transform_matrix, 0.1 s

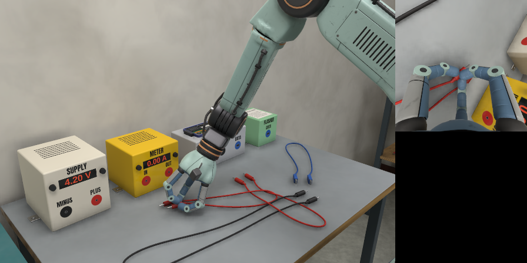R 519 146 13, 20 49 -85, 96 7 27, 6, tips 0 -13 132, 5 2 128, -12 9 133. Base. Camera -104 636 514, 69 -63 -36, -67 -74 0
matrix: -0.192 0.961 0.198 0.519 0.867 0.071 0.493 0.146 0.460 0.266 -0.847 0.013; gripper: 0.006; thumb: 0.000 -0.013 0.132; index: 0.005 0.002 0.128; middle: -0.012 0.009 0.133
base: 0.000 0.000 0.000

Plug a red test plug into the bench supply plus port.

matrix: -0.192 0.962 0.196 0.518 0.866 0.072 0.495 0.145 0.461 0.265 -0.847 0.027; gripper: 0.000; thumb: 0.000 -0.009 0.129; index: 0.005 0.002 0.129; middle: -0.006 0.003 0.128
